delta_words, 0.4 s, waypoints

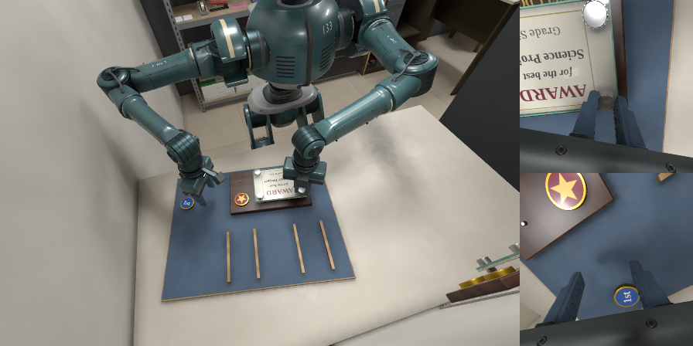R -215 610 374, 0 100 0, -25 0 -97, 57. L 79 619 381, 0 100 0, 97 0 -24, 20. Base. Camera 685, -7 81 59, 100 8 0

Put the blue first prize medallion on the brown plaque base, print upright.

R left 77 down 14 away 1 ccw 1 L right 0 tipaway 0 close 20 B500500500
